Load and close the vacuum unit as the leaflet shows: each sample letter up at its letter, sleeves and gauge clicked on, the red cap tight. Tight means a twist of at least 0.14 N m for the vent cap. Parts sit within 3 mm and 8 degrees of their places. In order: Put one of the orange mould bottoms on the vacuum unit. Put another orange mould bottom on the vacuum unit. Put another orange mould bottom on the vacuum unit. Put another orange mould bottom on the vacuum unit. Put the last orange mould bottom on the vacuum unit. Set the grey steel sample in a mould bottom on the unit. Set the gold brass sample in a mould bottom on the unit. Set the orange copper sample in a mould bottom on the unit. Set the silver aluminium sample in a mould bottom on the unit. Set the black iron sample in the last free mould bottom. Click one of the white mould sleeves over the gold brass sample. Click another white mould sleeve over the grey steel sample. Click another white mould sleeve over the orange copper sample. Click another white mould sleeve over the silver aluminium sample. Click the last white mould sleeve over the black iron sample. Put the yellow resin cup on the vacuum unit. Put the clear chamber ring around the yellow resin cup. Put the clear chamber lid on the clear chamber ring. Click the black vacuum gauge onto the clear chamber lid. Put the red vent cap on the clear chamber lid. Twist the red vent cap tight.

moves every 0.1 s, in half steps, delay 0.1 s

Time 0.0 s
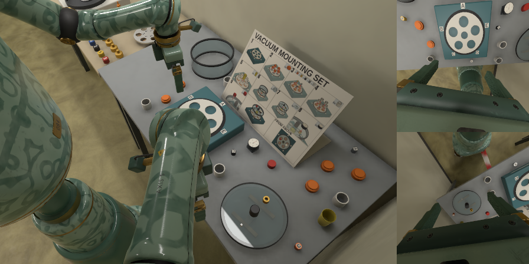C555 R489638307499600500470500595110e478568237 L475643401499600499530500405110e406603416

hold
L500498500e502488518
Le505470544
Le508458558
Le511452557
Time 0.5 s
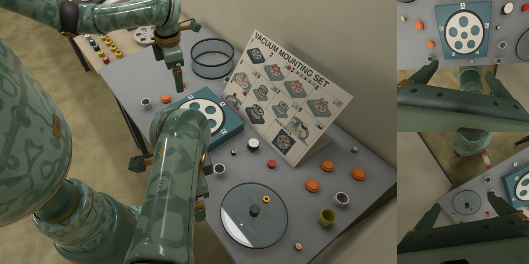C555 R489638307499600500470500595110e478568237 L475643401499600500530500405110e407601420

Le511448553
R498498499 Le514446548
Le516444541
Le516444537
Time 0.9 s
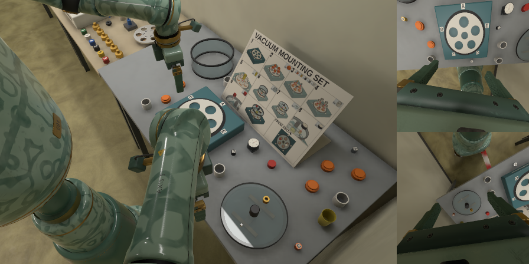C555 R489638307499600500470500595110e479568237 L475643401499600500530500405110e410590431

Le517444533
Le512460522
hold
hold
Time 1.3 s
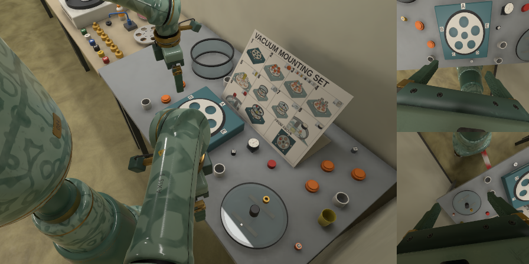C555 R489638307499600500470500595110e478568237 L475643401499600500530500405110e413579437

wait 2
R500498500
hold
Re501504498 Le502502504
Re504508498 Le501506506
Re504510498 Le501508506
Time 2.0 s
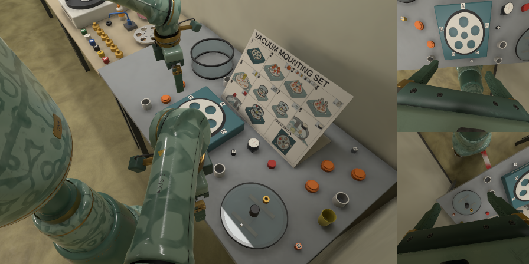C555 R489638307499600500470500595110e479569237 L475643401499600499530500405110e413579438

Re504508498 Le501508506
Re504510498 Le501510506
Re504512498 L498498499e503512507
Re504512498 Le503512507
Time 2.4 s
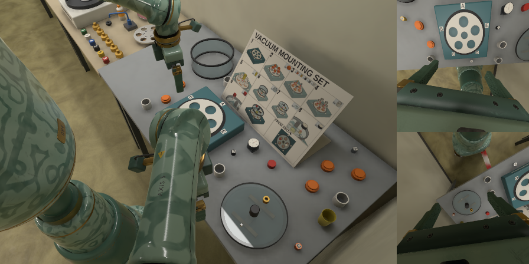C555 R489638307499600500470500595110e479571236 L475643401499600499530500405110e414581439

Re504512498 L499498502e503512507
R500498500e507514497 Le503514509
Re507516497 Le505516508
Re507518497 Le505516508
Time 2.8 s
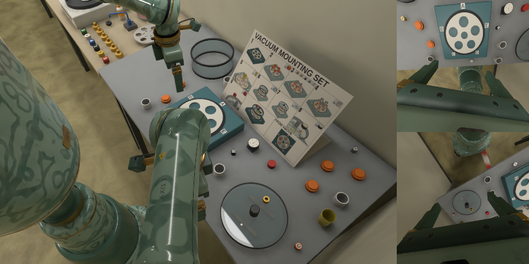C555 R489638307499600500470500595110e480573236 L475643401499600499530500405110e414584440

Re507518497 Le506516509
Re507520497 L498498499e506518509
Re508520498 Le506518509
Re508520498 Le506518509
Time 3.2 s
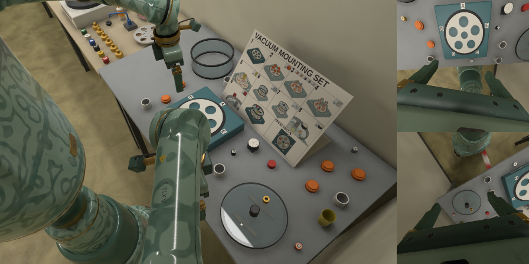C555 R489638307499600500470500595110e482577235 L475643401499600500530500405110e415588442

Re508522498 Le508518510
R500498500e507522500 Le508518510
Re507522500 Le508518510
Re507520500 Le509518508
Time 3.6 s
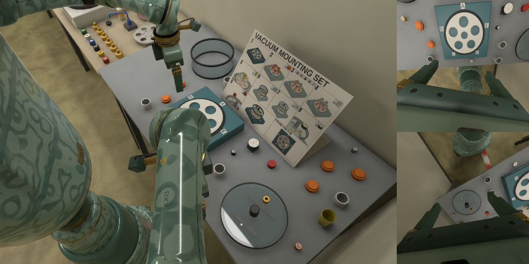C555 R489638307500600500470500595110e483582235 L475643401499600499530500405110e417592444

Re509520501 L498500499500500500500e507516507
Re509520501 Le507514507
Re509520501 Le507514507
Re509520501 Le507516507
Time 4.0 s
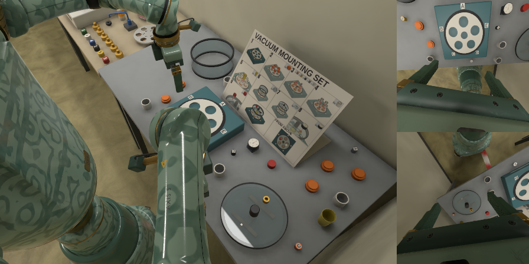C555 R489638307500600500470500595110e485586235 L475643401499600500530500405110e418595446

Re508522503 Le508516505
Re508520503 Le508514505
Re508518503 Le508512505
Re508518503 Le508512505
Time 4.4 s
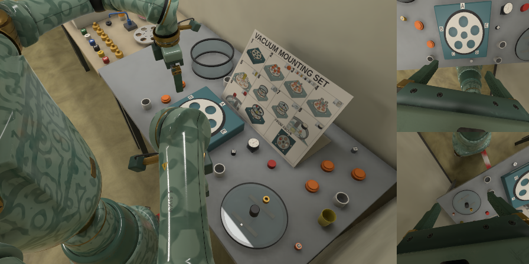C555 R489638307499600500470500595110e486591235 L475643401500600500530500405110e420598447

Re508520503 Le508512505
Re508520503 Le508512505
Re509518504 Le508514505
R499498502e509520504 Le508514505
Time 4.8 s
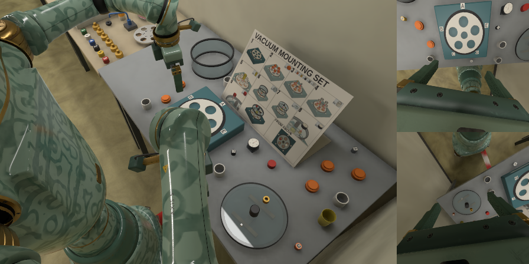C555 R489638307500600500470500595110e488595235 L475643401499600500530500405110e422601449

Re508520505 Le508514505
Re509518504 L498498499e507512504
Re508518503 Le507512504
Re508518503 L498500499e507510504
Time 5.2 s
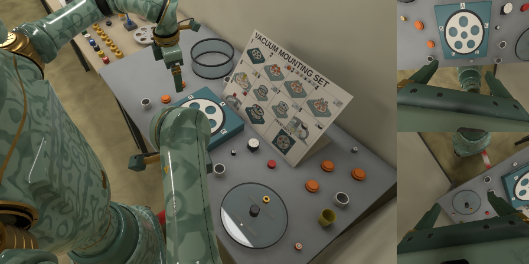C555 R489638307500600500470500595110e490599236 L475643401500600500530500405110e423604450

Re508518505 Le507512504
R500502500e508520505 Le507512504
Re508518505 Le507510504
Re508518505 Le508512503
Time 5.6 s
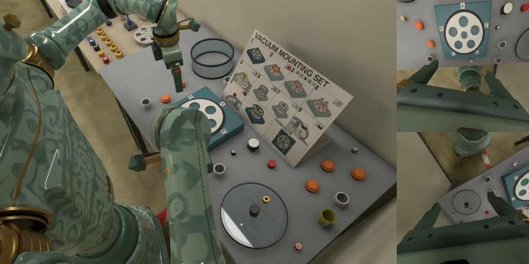C555 R489638307500600500470500595110e492603237 L475643401500600500530500405110e425606450

Re507516504 Le508512503
Re505512503 L498500499e506510502
Re505510503 Le504506501
Re503510502 Le503506502
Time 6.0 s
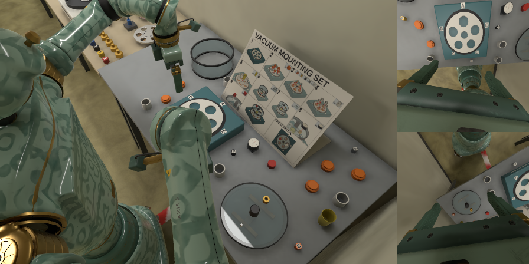C555 R489638307499600500470500595110e493606238 L475643401499600500530500405110e426608451

hold
Re503508502 L500502500e502504501
Le502504501
hold
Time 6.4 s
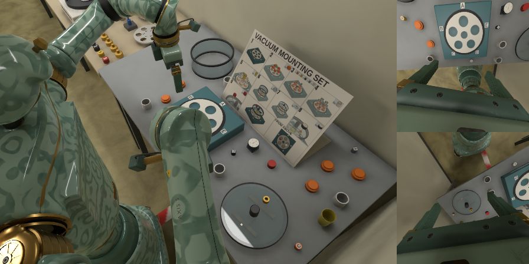C555 R489638307499600500470500595110e494607239 L475643401499600500530500405110e427609451

R500502500
hold
hold
R500500500
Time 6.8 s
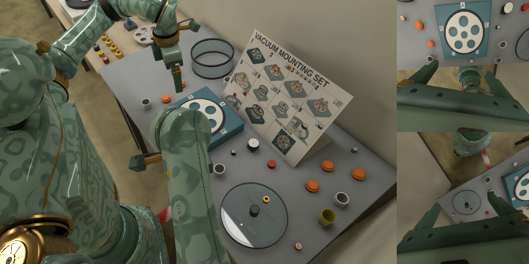C555 R489638307499600500470500595110e494608239 L475643401499600500530500405110e427609451

hold
hold
R498500503 L499502502
R494508517 L496516514
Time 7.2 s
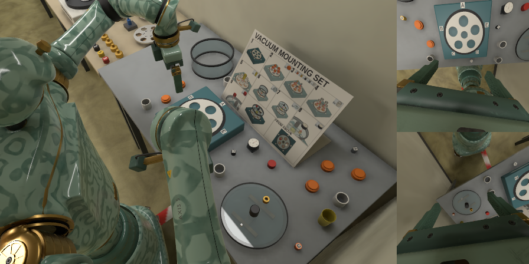C555 R489638307499600500470500595110e494608239 L475643401499600500530500405110e427610451

R491518535 L494532524
R488524552 L493538529
R486528562 L494532524501500498500
R481536576501500498500 L494518513
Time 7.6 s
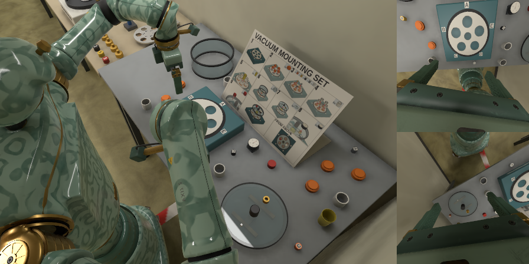C555 R487642315499600499470500595110e497609246 L474650406499600500530500405110e424614453

R479540584
R481536576
R485528560503500499500e511528557
R491516532
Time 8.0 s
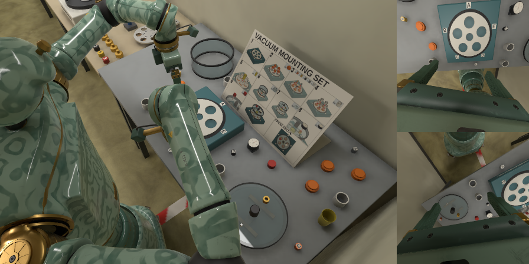C555 R484650331500600499470501595110e501613262 L473651407500600500530500405110e423616455

hold
hold
hold
L500500500 B500500501
